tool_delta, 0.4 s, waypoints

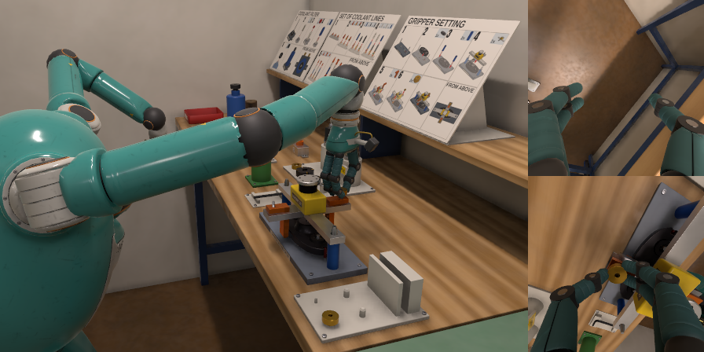R 167 396 974, 0 100 0, -69 1 -72, 17, tips 0 -18 145, 12 16 146, -12 17 146. L -324 561 1502, 8 94 34, 53 -33 78, 94, tips 0 56 146, 12 -54 147, -12 -55 147. Base. Camera 1417, 0 35 94, 100 1 0

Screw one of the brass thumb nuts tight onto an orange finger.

R501502500500501612485t500524488i500480492m500482492 L500500500500500500501t500500500i500500500m500499500 B500500500
